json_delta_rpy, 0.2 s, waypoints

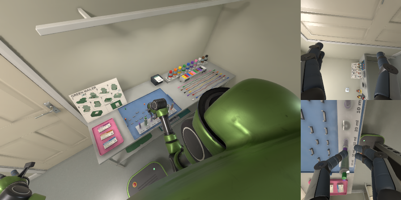R 440 -293 140, -6 -2 -100, -98 -18 6, 15, tips 0 -16 144, 12 16 146, -12 17 147. L 467 483 388, 83 56 0, 0 0 -100, 126, tips 0 75 145, 12 -74 147, -12 -74 147. Base. Head -33 52. Camera 95 -41 899, 52 -34 -78, -55 -84 0

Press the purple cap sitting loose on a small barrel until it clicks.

{"right": {"position": {"x": 1.6, "y": 1.2, "z": -13.3}, "rotation": {"roll": 0.2, "pitch": 0.6, "yaw": 0.0}, "grip": 0.13, "thumb": {"thumb_x": 0.0, "thumb_y": -2.0, "thumb_z": 1.5}, "index": {"index_x": 0.0, "index_y": 0.6, "index_z": 0.0}, "middle": {"middle_x": 0.0, "middle_y": -0.4, "middle_z": -0.6}}, "left": {"position": {"x": 0.0, "y": 0.5, "z": -0.2}}, "base": {"forward": -0.1, "left": 0.0, "turn_left": 0.0}}
